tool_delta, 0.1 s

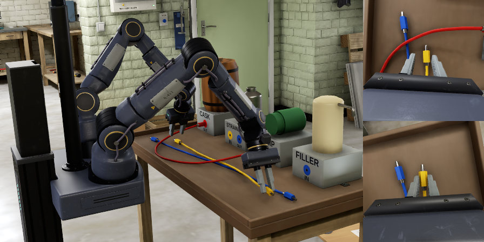R 238 645 1532, 15 88 -45, -95 0 -32, 18. L -51 623 2141, -21 88 43, 90 0 43, 38. Base. Camera 681, -1 26 97, 100 5 0

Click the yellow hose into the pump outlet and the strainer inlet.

R507499504500500500482 L500500500 B500500500
